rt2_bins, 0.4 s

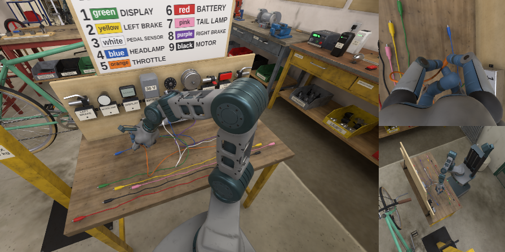R 533 110 112, 36 34 -87, 60 -80 -6, 3, tips 0 -10 157, 28 0 160, 0 11 156, 23 0 98. Base. Head -27 43. Camera 13 125 671, 64 -34 -69, -46 -89 0

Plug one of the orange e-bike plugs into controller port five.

0 129 72 134 134 111 75 255 128 128 128 128 128 128 128 128 128 128 128 128 128 128 128 128 128
